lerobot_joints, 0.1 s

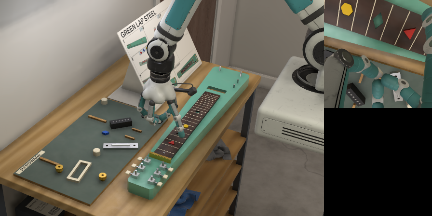R joints -7 37 120 1 23 -49, 499 52 87, 1 0 -100, 57 82 1, 10, tips 0 -13 133, 93 -30 143, 7 10 133, -8 11 133, -89 -29 145. Torso joints 811. Base. Camera -56 1243 976, 35 -77 -54, -90 -44 4
{"j1.pos": -6.5, "j2.pos": 37.1, "j3.pos": 119.8, "j4.pos": 0.8, "j5.pos": 22.6, "j6.pos": -49.3, "grip.pos": 6, "thumb_x.pos": 0.0, "thumb_y.pos": -13.0, "thumb_z.pos": 132.8, "index_x.pos": 93.2, "index_y.pos": -30.1, "index_z.pos": 143.4, "middle_x.pos": 7.4, "middle_y.pos": 10.2, "middle_z.pos": 133.0, "ring_x.pos": -8.0, "ring_y.pos": 10.6, "ring_z.pos": 133.3, "little_x.pos": -88.7, "little_y.pos": -28.6, "little_z.pos": 145.3, "t1.pos": 811.2, "forward.pos": 0.0, "left.pos": 0.0, "turn_left.pos": 0.0}

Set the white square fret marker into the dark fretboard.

{"j1.pos": 0.8, "j2.pos": 35.2, "j3.pos": 124.1, "j4.pos": 0.3, "j5.pos": 20.6, "j6.pos": -68.1, "grip.pos": 0, "thumb_x.pos": 0.0, "thumb_y.pos": -8.7, "thumb_z.pos": 129.5, "index_x.pos": 90.9, "index_y.pos": -29.1, "index_z.pos": 144.7, "middle_x.pos": 3.6, "middle_y.pos": 7.1, "middle_z.pos": 130.0, "ring_x.pos": -4.4, "ring_y.pos": 6.1, "ring_z.pos": 129.4, "little_x.pos": -88.8, "little_y.pos": -28.5, "little_z.pos": 145.2, "t1.pos": 811.2, "forward.pos": 0.0, "left.pos": 0.0, "turn_left.pos": 0.0}
